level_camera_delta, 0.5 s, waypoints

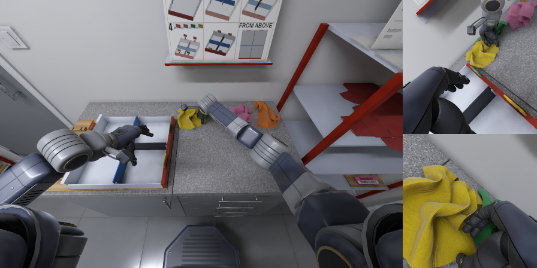R 4 613 584, 0 100 0, -7 0 100, 33, tips 15 23 125, 24 70 125, 6 71 125, -10 40 66, -22 39 60. L -211 449 286, 9 99 11, -28 13 -95, 96, tips 15 12 123, 21 -106 124, 4 -106 125, -13 -107 122, -28 -104 102. Base. Head 0 52. Camera 632, 0 79 61, 100 0 0

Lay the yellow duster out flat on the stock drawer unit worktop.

R500508500500500500487t501512497i500495499m500495498r500500498l501500498 L500500500500500500500 B500500500
